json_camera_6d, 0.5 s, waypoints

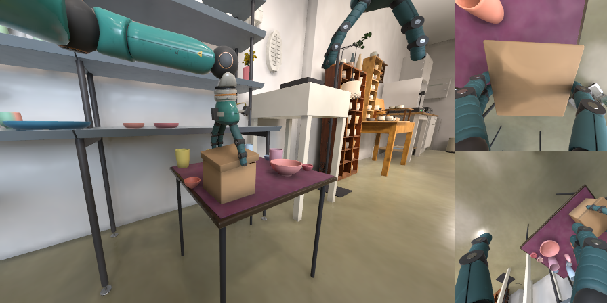R 283 -190 300, 0 98 18, -97 -4 22, 126, tips 0 -75 146, 12 74 147, -12 74 147. L 2 4 452, 5 94 34, 53 26 -81, 124, tips 0 73 146, 12 -68 146, -12 -68 146. Camera 210, 0 -98 -18
{"right": {"position": [0.283, -0.190, 0.300], "rotation": [-0.226, 0.178, -0.958, -0.974, -0.040, 0.222], "gripper": 0.126, "thumb": [0.000, -0.075, 0.146], "index": [0.012, 0.074, 0.147], "middle": [-0.012, 0.074, 0.147]}, "left": {"position": [0.002, 0.004, 0.452], "rotation": [0.846, -0.217, 0.487, 0.531, 0.263, -0.805], "gripper": 0.124, "thumb": [0.000, 0.073, 0.146], "index": [0.012, -0.068, 0.146], "middle": [-0.012, -0.068, 0.146]}}

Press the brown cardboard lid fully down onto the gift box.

{"right": {"position": [0.283, -0.190, 0.300], "rotation": [-0.226, 0.178, -0.958, -0.974, -0.040, 0.223], "gripper": 0.126, "thumb": [0.000, -0.075, 0.146], "index": [0.012, 0.074, 0.147], "middle": [-0.012, 0.074, 0.147]}, "left": {"position": [0.003, 0.008, 0.465], "rotation": [0.848, -0.156, 0.506, 0.529, 0.208, -0.822], "gripper": 0.109, "thumb": [0.000, 0.068, 0.148], "index": [0.012, -0.064, 0.148], "middle": [-0.012, -0.064, 0.148]}}
